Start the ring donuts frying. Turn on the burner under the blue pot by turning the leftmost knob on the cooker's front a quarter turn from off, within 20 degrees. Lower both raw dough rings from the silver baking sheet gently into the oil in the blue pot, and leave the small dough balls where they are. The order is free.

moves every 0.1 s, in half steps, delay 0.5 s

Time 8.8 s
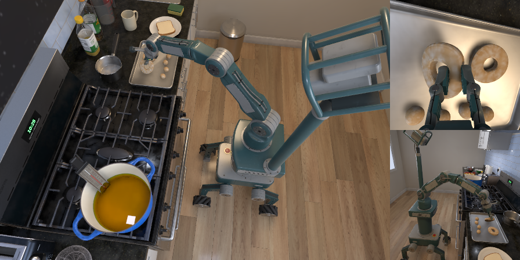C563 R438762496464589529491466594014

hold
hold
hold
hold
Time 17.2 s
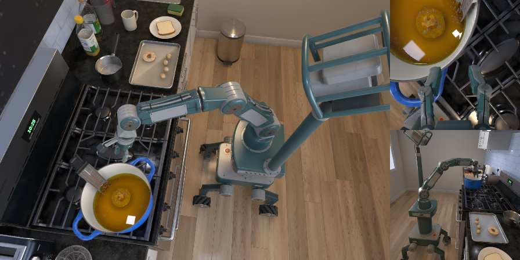C563 R434724348468590469431500573035

R511498634500524500500
R511498634500522500500
R512498632502522501500
R511502634502524501500
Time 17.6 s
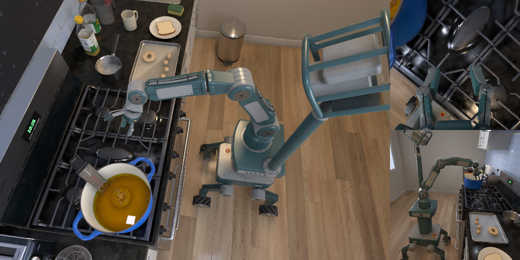C563 R436724377463589475445500583037

R511506634500524500500
R511510634500522500500
R511512631502520501503
R511516631502520501500
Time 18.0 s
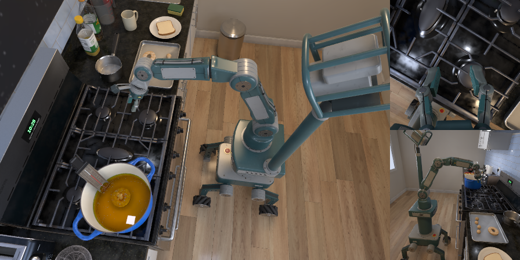C563 R437724406459589481459500591037

R511522631500522500500
R511528631500520500500
R511530628502520501500
R509534627502520501500
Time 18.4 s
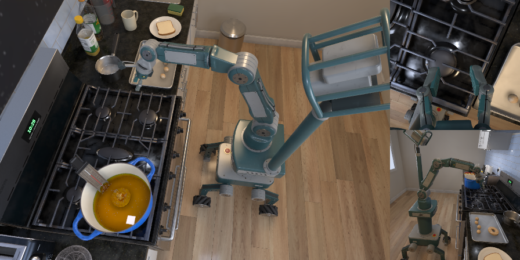C563 R439726434456589488475500597039

R511538625500518503500
R511542625500518503500
R510544623502518504500
R510550620502516501500
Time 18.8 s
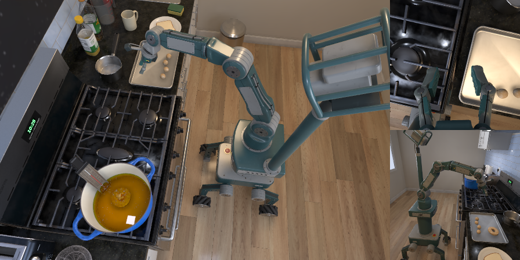C563 R441733462454589495490500599040

R509554618502516501500
R510558617500516503500
R510556611502514504500
R507548593502512504500
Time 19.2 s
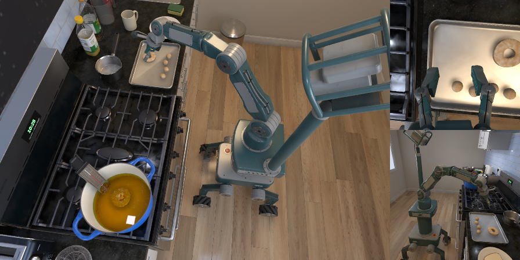C563 R443742489452588501503500600040

R505538571502510501500
R503518537502506501500
R502504510
hold
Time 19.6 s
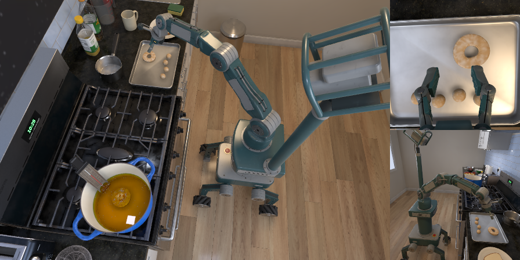C563 R444755515452587506514501599040

hold
hold
hold
R501496496
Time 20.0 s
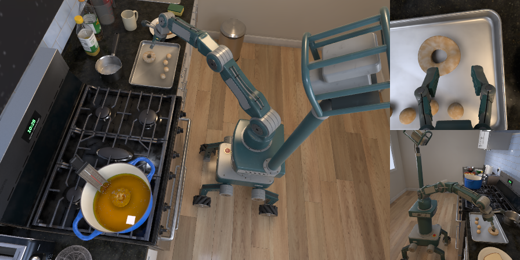C563 R445760525451587509519500598040

R499494492
hold
hold
hold
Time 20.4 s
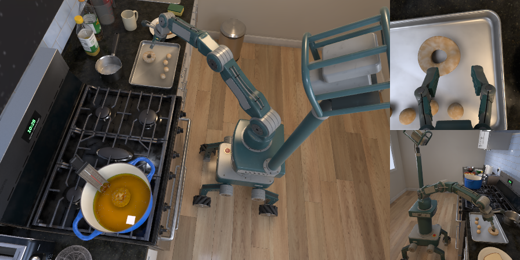C563 R445760525451587509519500598040

R498530499
R493560499
R486572498
R482558500
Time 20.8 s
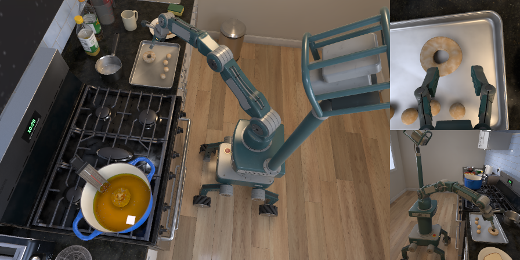C563 R445760524451587509519500598040

R484542500
R492524501
R497508500
hold
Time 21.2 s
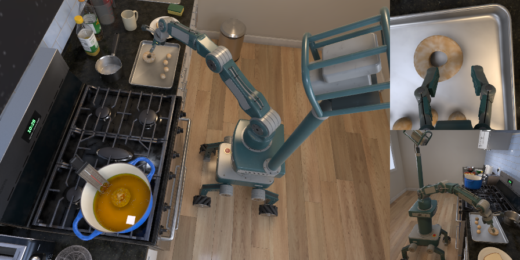C563 R443771524451587509519500598040

R501496498
R501496498500498500473
hold
hold
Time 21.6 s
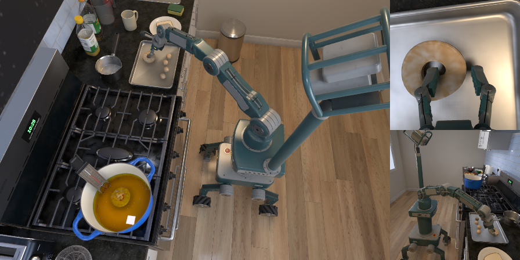C563 R440778525451587509519500598040

hold
R501498498500500500497
hold
R503496497501500498500
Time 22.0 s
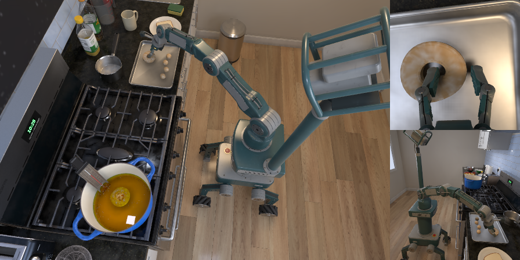C563 R440778525451587509518500598028

R503486497507498495500
R501472498515496492500
R503458497523492488500
R502448494527490484500
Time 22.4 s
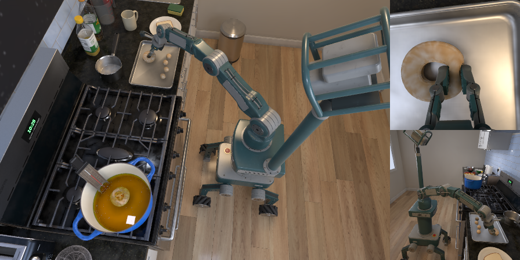C563 R440778525451587508518500598013

R504446493530490481500
R505444491533490481500
R506446487533490481500
R505448485531490479500
